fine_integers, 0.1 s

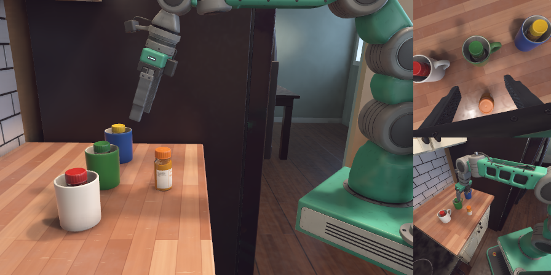R 505 372 1105, 24 20 -95, 64 -77 0, 80. Camera -81 787 1257, 64 -71 -29, -74 -68 3
50471,37236,110456,-28186,-10213,-4601,7996

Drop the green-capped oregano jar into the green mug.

49759,36658,110653,-28242,-10229,-4446,7996
